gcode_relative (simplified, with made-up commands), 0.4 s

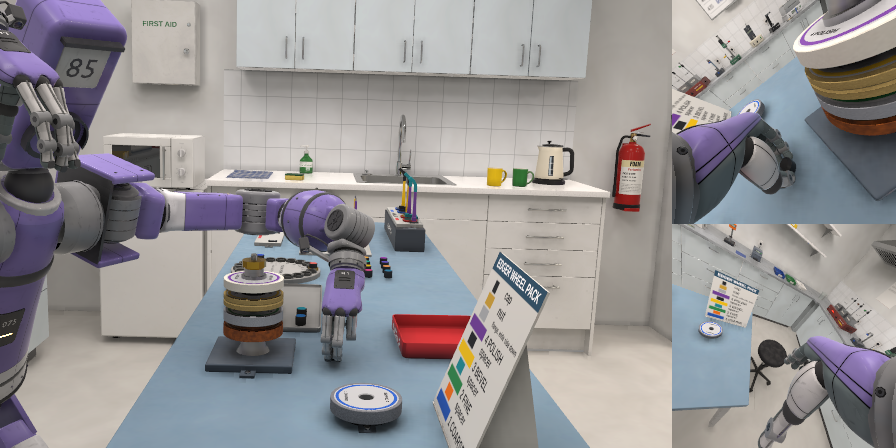R 370 -198 364, 0 0 -100, 100 0 0, 96, tips 15 -12 123, 21 106 124, 4 106 125, -13 107 122. L 501 279 20, 0 0 -100, -43 90 0, 14, tips 15 -31 124, 24 -61 125, 6 -59 125, -11 -43 56. Base. Camera 1038 -720 427, -47 87 -17, 88 48 3

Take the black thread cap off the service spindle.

T2 G91 G1 X0.2 Y0.3 Z-4.8 A0.0 B0.0 C0.0 S0.0
